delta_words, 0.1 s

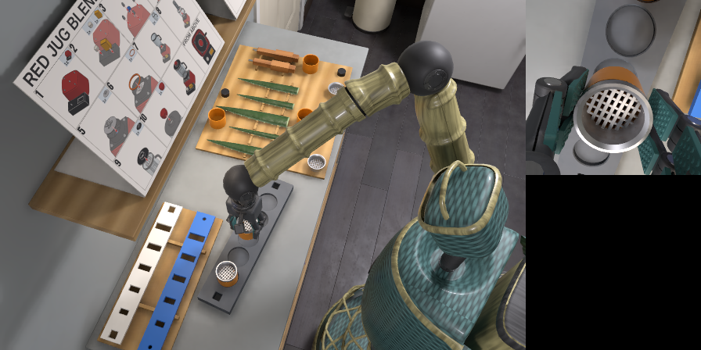R -49 1238 589, 3 100 1, -91 2 42, 56. Base. Camera 2223, 0 86 52, 100 0 0

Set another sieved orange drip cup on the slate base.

R left 21 down 5 near 41 tipaway 0 close 5 B500500500
